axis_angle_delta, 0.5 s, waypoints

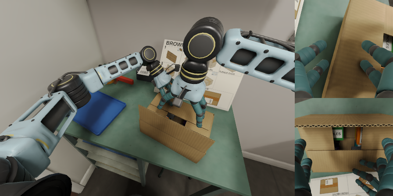R 396 0 204, 0 0 -100, 24 97 0, 112, tips 18 -66 131, 19 66 131, -19 66 131, -19 -65 131. L 537 24 121, -17 -69 -71, -97 1 22, 53, tips 19 35 131, 19 -34 131, -19 -34 131, -19 37 131. Base. Head 18 46. Camera 130 26 513, 66 22 -72, 31 -95 0

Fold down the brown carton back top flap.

right position: -8.0 3.4 -0.1; rotation: -0.35 0.92 0.20 0.2; thumb: 0.0 0.0 0.1; index: 0.0 0.0 0.0; middle: 0.0 0.0 0.0; ring: 0.0 -0.1 0.0
left position: 0.1 -0.1 -0.3; rotation: -0.05 -0.95 0.31 0.5; gripper: 5.2; thumb: 0.0 0.0 0.0; index: 0.0 0.0 0.0; middle: 0.0 0.0 0.0; ring: 0.0 -0.6 0.0
base: 0.0 0.0 0.0
